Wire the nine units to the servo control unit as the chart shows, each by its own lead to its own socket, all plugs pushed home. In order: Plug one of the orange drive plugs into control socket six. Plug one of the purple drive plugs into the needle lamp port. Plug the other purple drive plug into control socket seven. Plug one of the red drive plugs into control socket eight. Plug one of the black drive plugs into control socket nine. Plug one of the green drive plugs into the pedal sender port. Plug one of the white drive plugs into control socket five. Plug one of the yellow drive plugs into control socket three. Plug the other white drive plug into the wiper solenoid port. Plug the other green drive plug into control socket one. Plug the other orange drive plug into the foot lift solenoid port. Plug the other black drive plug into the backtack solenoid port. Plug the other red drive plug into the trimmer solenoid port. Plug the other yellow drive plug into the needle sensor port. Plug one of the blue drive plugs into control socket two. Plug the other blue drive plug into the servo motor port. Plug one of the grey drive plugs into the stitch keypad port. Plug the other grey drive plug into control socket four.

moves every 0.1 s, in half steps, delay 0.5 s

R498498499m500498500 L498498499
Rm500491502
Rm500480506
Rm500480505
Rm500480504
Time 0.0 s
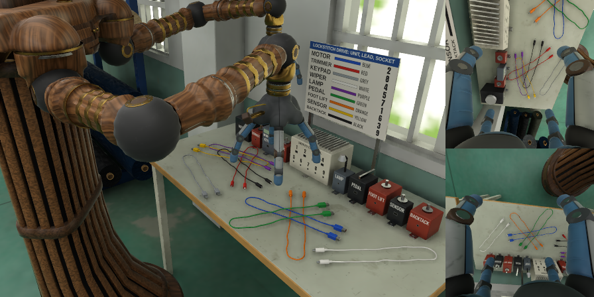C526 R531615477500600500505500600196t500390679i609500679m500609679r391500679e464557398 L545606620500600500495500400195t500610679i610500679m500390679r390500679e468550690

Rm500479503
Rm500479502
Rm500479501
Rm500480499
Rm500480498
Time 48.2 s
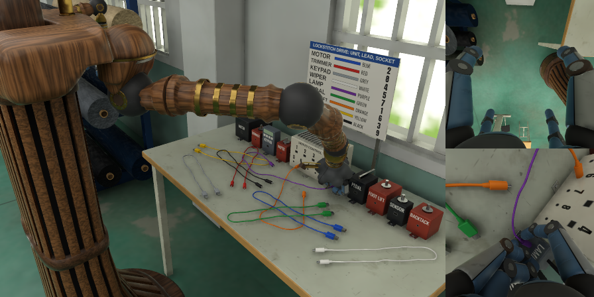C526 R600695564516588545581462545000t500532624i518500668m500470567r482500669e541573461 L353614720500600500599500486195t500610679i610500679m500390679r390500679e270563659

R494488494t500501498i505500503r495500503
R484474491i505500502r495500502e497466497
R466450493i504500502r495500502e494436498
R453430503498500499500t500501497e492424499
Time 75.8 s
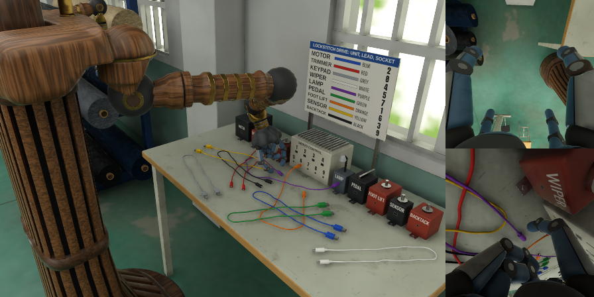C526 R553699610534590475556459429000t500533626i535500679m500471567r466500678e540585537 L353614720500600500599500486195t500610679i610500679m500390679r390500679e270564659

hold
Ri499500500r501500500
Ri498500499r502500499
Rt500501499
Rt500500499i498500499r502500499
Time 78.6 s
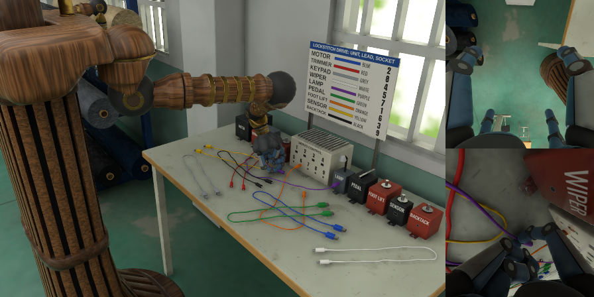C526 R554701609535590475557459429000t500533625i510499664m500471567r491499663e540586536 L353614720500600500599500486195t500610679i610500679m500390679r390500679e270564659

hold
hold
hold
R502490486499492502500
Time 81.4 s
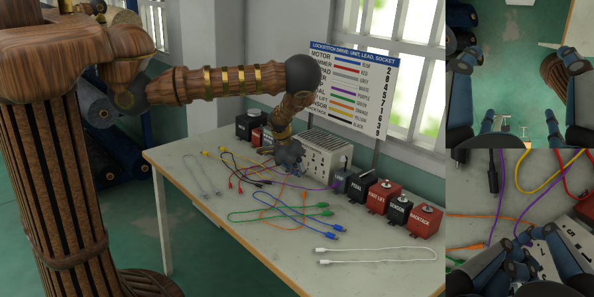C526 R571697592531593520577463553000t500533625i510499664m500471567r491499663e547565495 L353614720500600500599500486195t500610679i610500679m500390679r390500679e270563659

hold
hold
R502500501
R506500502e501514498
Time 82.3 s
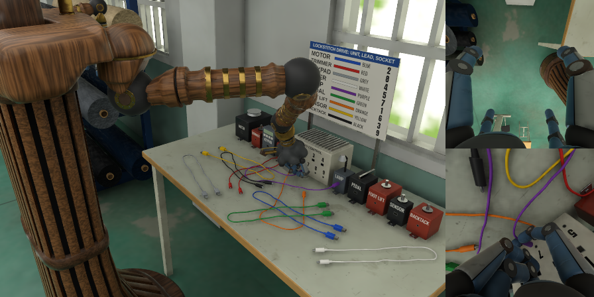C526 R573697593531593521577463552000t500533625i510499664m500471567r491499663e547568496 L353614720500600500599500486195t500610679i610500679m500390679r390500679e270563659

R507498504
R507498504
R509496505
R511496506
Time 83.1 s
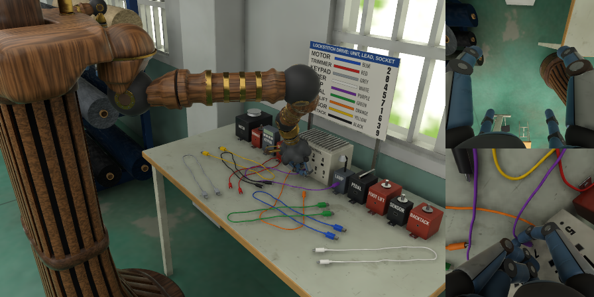C526 R577697596530593520577464553000t500533625i509497663m500471567r491497663e547572496 L353614720500600500599500486195t500610679i610500679m500390679r390500679e270563659

R516496509
R518496510
R516496507t500501496
R515494507i487507490
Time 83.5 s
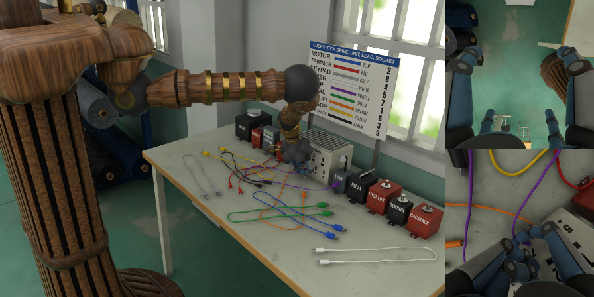C526 R578697597529594520576465554000t500533625i509494663m500471567r491494663e547572497 L353614720500600500599500486195t500610679i610500679m500390679r390500679e270563659

R513494504503500499500
Rt500501498e499494508
hold
hold
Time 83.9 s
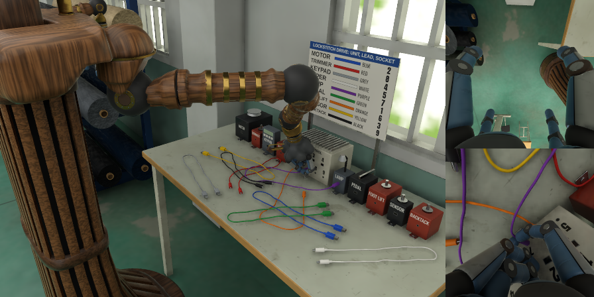C526 R579697598529594520576465554000t500533625i509492663m500471567r491491662e547572498 L353614720500600500599500486195t500610679i610500679m500390679r390500679e270563660

hold
R508496502t500500499
R501498498i492505494r508506494
R497500495
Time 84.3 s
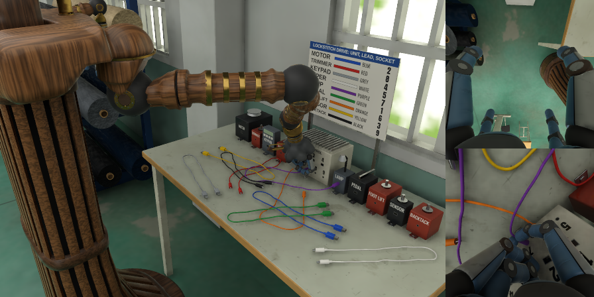C526 R580697598529593521576465554000t500533625i509491663m500471567r491491662e547571499 L353614720500600500599500486195t500610679i610500679m500390679r390500679e270564660

R494500492t500501498r509504494
R490500491t500501497r509503494
R491500489i492501494
R492500491
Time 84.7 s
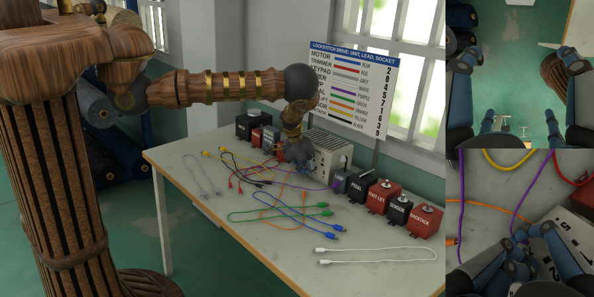C526 R579697598529593521576464554000t500532625i509493663m500471567r490492663e547571498 L353614720500600500599500486195t500610679i610500679m500390679r390500679e270563660

hold
hold
hold
hold
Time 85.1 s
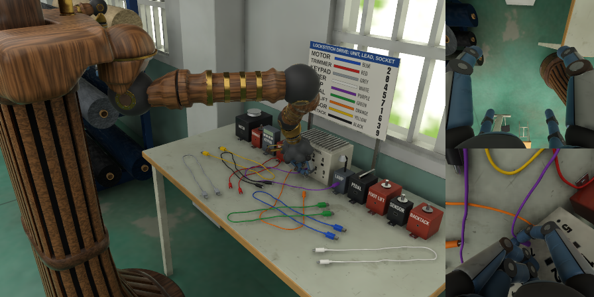C526 R578697597530593521576464554000t500532624i510497663m500471567r491497663e547572497 L353614720500600500599500486195t500610679i610500679m500390679r390500679e270564659

Ri502500500r498500500
Rt500501497i502502500r498502500
Rr498503500
Rt500500498i502502501r497502501
Ri504501503r496501503
Rt500501498
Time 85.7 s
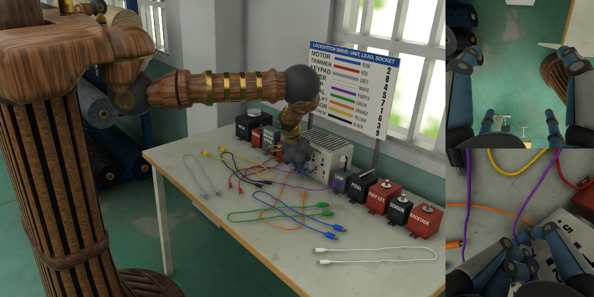C526 R578697596529593521576464554000t500532625i510498663m500471567r490497663e547572496 L353614720500600500599500486195t500610679i610500679m500390679r390500679e270564659

Rt500501497i504500503r496500503
Ri504500503r496500503
Rt500502496r496500502
Rt500502496i504500502r496500502
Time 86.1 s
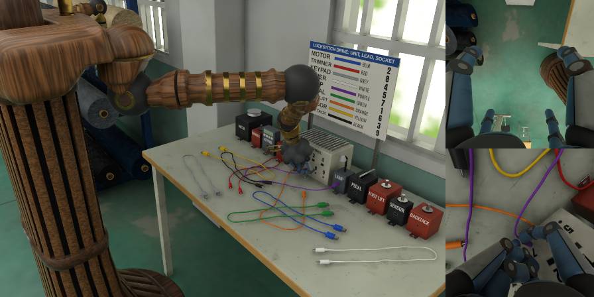C526 R577697596529593521576464554000t500532624i513500665m500471567r487499664e547572496 L353614720500600500599500486195t500610679i610500679m500390679r390500679e270564659

Rt500501498i504500502r496500502
Rt500500499i504500502r496500502
R499498497t500500498i505500503r495500503
R492488493t500501497i505500503r495500503
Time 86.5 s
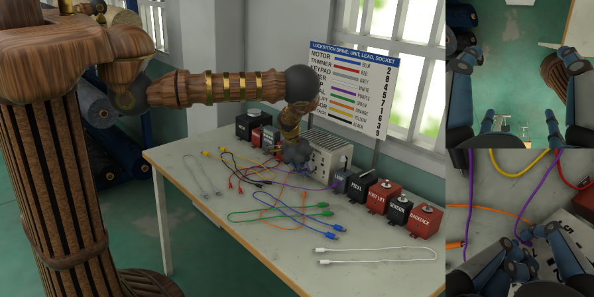C526 R577697596529593521576464554000t500532624i516500667m500471567r483499667e547571496 L353614720500600500599500486195t500610679i610500679m500390679r390500679e270564659

R485472489t500502496i505500503r495500503
R469448479500502500500i505500503r495500503e497454484
R452428474500504500500i505500503r496501502
R439418476500508500500t500502497i505500502r496501502
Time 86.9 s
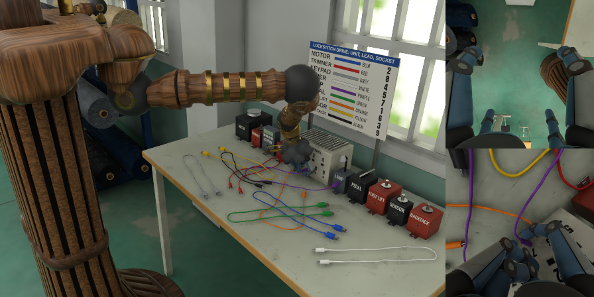C526 R577697596529593521576464554000t500532625i520500669m500471567r478499670e547571496 L353614720500600500599500486195t500610679i610500679m500390679r390500679e270564659

R432422482500516500500i505500502e492446487
R437440488500530500500t500502497e494460511
R444462492500540500500r499500501e498482525
R455480496501546498500t500502496i501500501e502504540
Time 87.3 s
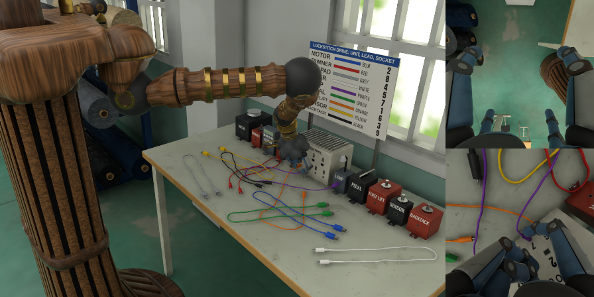C526 R569685592530593521577463552000t500532626i526500673m500471567r472500673e546562491 L353614720500600500599500486195t500610679i610500679m500390679r390500679e270563659

R464492495499550497500r499500501e503514547
R468498496499550497500i501500501r499500501e503520554
R466502495499548496500i501500501e503522556
R456508494499548496500i501500501r499500501e502526559
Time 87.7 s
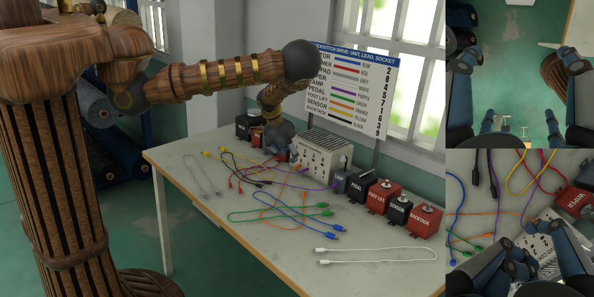C526 R556673590535593514587462532000t500533626i530500674m500471567r470500675e545554491 L353614720500600500599500486195t500610679i610500679m500390679r390500679e270563659

R446516493499546497500i501500501r499500501e501530555
R437532492499534497500t500501497i501500501e502540553
R438546490499520497500i501500501r499500501e500548546
R454554491500510500500i501500501r499500501e498548537
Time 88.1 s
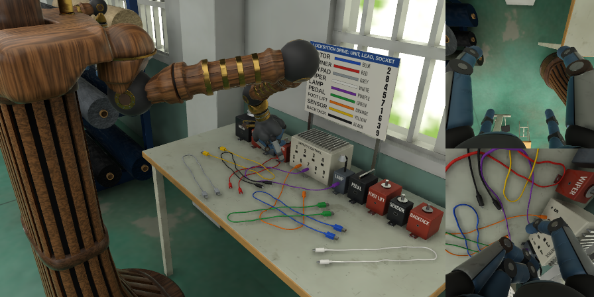C526 R550673589540592501592460503000t500533625i531500675m500471567r469500676e546557500 L353614720500600500599500486195t500610679i610500679m500390679r390500679e270563659

R477550494t500501498i501500501e498544525
R493532496i501500501r499500501e500522513
R497522495500500500500i501500501r499500501e499518508
R501508498i501500501r499500501
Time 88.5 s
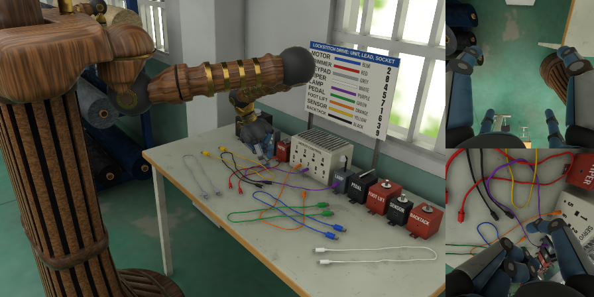C526 R536681587540591490588458478000t500533625i533500677m500471567r468500677e546565510 L353615720500600500599500486195t500610679i610500679m500390679r390500679e270563659

R501502498t500501497r499500501
hold
hold
hold
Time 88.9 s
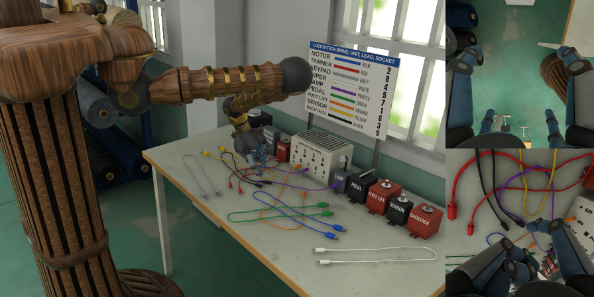C526 R534688587540591490588459477000t500533625i534500678m500471567r466500678e546571513 L353614720500600500599500486195t500610679i610500679m500390679r390500679e270563659

R512510495500498500500t500501498
R523522493500496500500t500500499
R530536491
R528542490500496500500t500500499e504520495
R519538494
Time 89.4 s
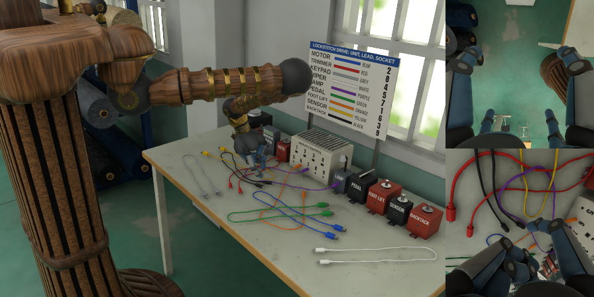C526 R534688587540591490588459478000t500533625i535500679m500471567r465500679e546571513 L353614720500600500599500486195t500610679i610500679m500390679r390500679e270563659

R506524496t500501498
R499510497502500501500
R499502497
hold
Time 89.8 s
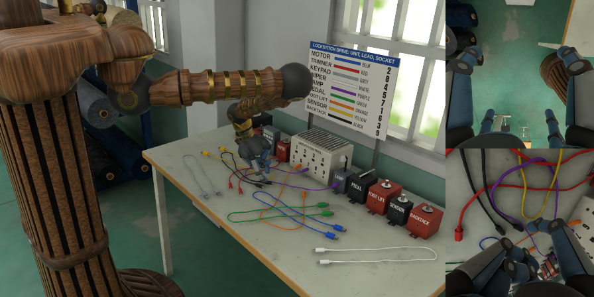C526 R540695586540591490589459480000t500532625i535500679m500471567r465500679e546575512 L353614720500600500599500486195t500610679i610500679m500390679r390500679e270563659

Rt500501498
hold
Rt500500499
hold
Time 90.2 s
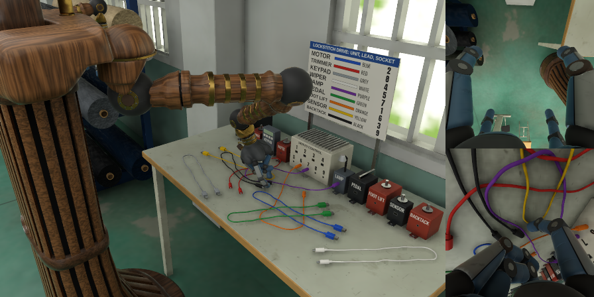C526 R541699586540591491589459480000t500532626i535500679m500471567r465500679e546578511 L353614720500600500599500486195t500610679i610500679m500390679r390500679e270564659

Rt500501499
Rt500501498i499500500r501500500
hold
Rt500501498i498500499r502500499
Ri498500499r502500499
Ri498500499
Rt500501499i498500499r502500499
Rt500500499i498500499r502500499
Ri498500499
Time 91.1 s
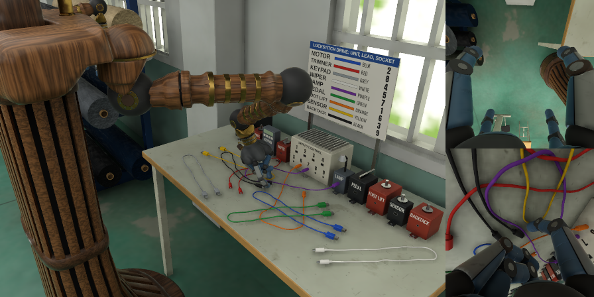C526 R541699586540591491589459480000t500532626i534500678m500471567r466500679e546578511 L353614720500600500599500486195t500610679i610500679m500390679r390500679e270564659

Rt500501499i498500499r502500499
Rt500501498i498500499r502500499
Ri498500499
Rt500501498i498500499r502500499
Rt500501498i498500499r502500499
R501502496t500502496i483500491r517500491
R504520495r517500491
R508534496501502498500i484500490r516500491
R505526497i485500489r515500489
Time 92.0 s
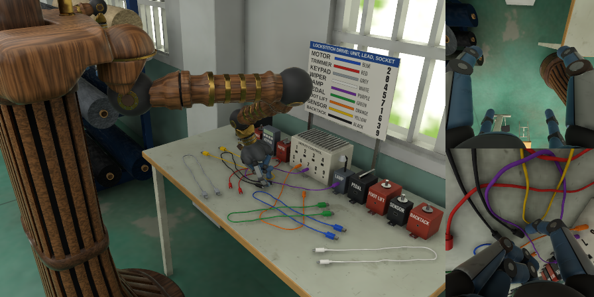C526 R541699586540591491589459480000t500532626i529500676m500471567r470500676e546578511 L353614720500600500599500486195t500610679i610500679m500390679r390500679e270564659

Ri485499489r515499489e499500510
Ri486498488r515498489
Ri486497488r515497489
R501500496t500501496i486497489
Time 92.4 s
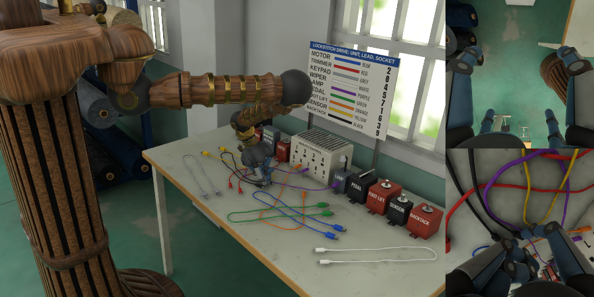C526 R542703585540591491589459480000t500533625i513501667m500471567r486501668e546581511 L353614720500600500599500486195t500610679i610500679m500390679r390500679e270564659

R501492496r514497489
R501480496
R501464498499498497500
R501454498498498493500
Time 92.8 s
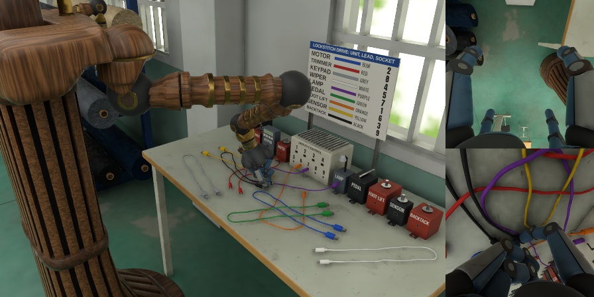C526 R542703585541591491588458479000t500533625i513501664m500471567r487501666e546580512 L353614720500600500599500486195t500610679i610500679m500390679r390500679e270564660

R499454497498500493500e498468512
R501464498498500493500
R501478498
R499490497501500498500
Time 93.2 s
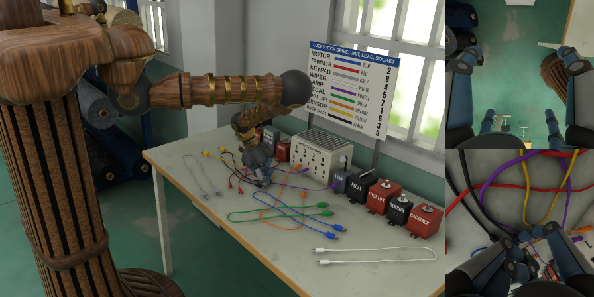C526 R542699585541591491588458480000t500533624i513498664m500471567r487498666e546578511 L353614720500600500599500486195t500610679i610500679m500390679r390500679e270564659

hold
hold
hold
R496488505498494499500
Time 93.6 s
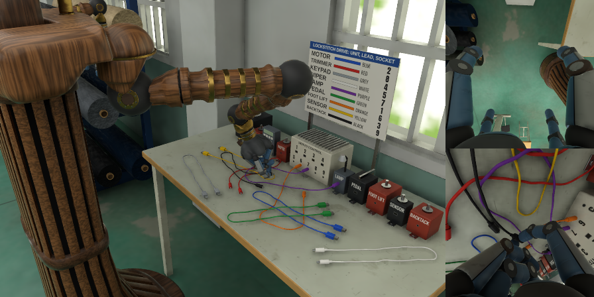C526 R542691585546588490586453481000t500533624i513498664m500471567r487498666e546572512 L353614720500600500599500486195t500610679i610500679m500390679r390500679e270563659

R489476513499484497500
R480454529501470496500
R470436541501458496500e493444516
R468428546499454496500e489432520
R467428548499452496500e489436513
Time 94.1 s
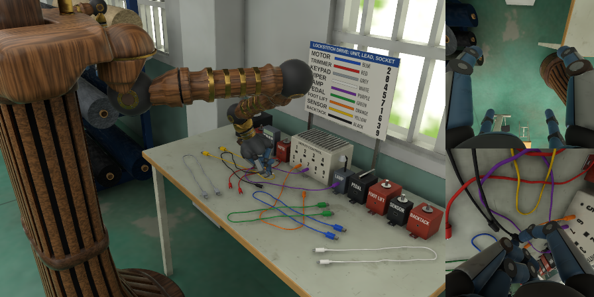C526 R542690586546588490586453483000t500533624i513498664m500471567r487498666e546571513 L353614720500600500599500486195t500610679i610500679m500390679r390500679e270563659

R469428551501452496500e490440505
R468432553501452496500e488442505
R464438553501452498500e485448506
R459440556503452499500e489460501
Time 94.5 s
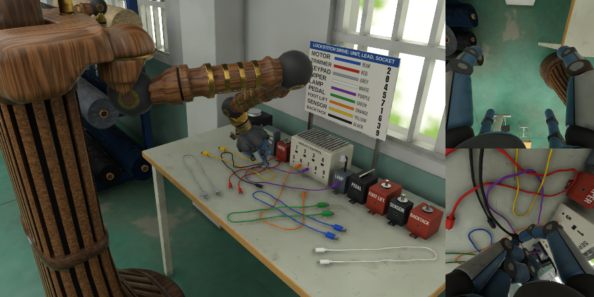C526 R537678595550587504586450507000t500533624i513498664m500471567r487498666e545560516 L353614720500600500599500486195t500610679i610500679m500390679r390500679e270563659

R457442560503452499500e499490491
R457448562503454499500e502500492
R455454565504454499500e493486508
R452456571504452499500e491478516
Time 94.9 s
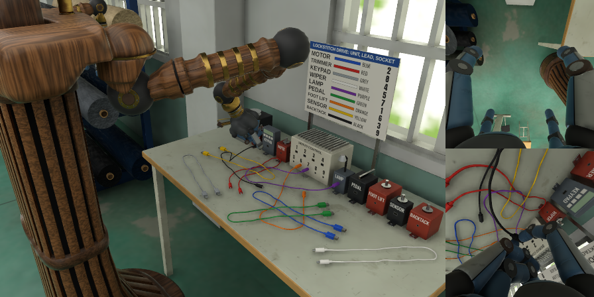C526 R529663608547585522576448538000t500533624i513498664m500471567r487498666e542547517 L353614720500600500599500486195t500610679i610500679m500390679r390500679e270564659

R447458571503450499500e501510511
R449456572503452499500e503514511
R452458571504452501500e496500518
R452458571504452501500
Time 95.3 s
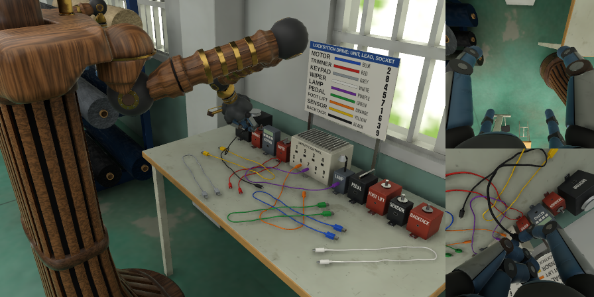C526 R520653621539584537561446559000t500533624i513498664m500471567r487498666e541543517 L353614720500600500599500486195t500610679i610500679m500390679r390500679e270563659

R449458572504452501500e498516525
R449460574504452501500e498524531
R447466577504452501500e491514546
R442472580504452501500e488514557
